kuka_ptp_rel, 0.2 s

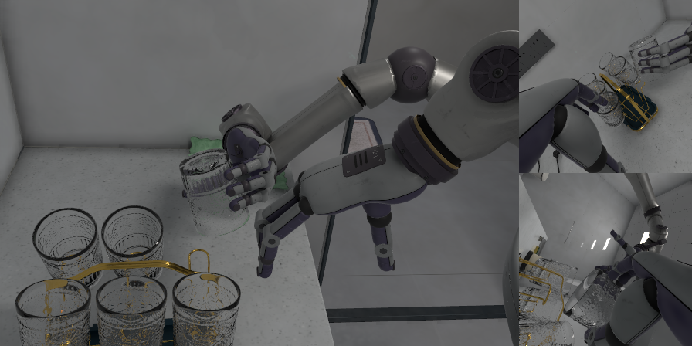R joints -6 69 67 -96 -88 -27, 637 109 236, 45 89 5, -85 40 35, 66, tips 18 10 137, 26 93 138, 6 92 138, -15 90 134. L joints -18 3 116 -51 40 51, 480 247 290, 0 0 -100, -100 -10 0, 106, tips 17 12 136, 28 -115 137, 5 -116 138, -18 -116 134. Camera 502 687 687, 11 -81 -57, -98 -18 7

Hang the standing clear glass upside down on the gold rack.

R: PTP_REL {A1 -1.01, A2 0.27, A3 -3.37, A4 -5.48, A5 1.52, A6 -5.38}
R: GRIP(50.5)
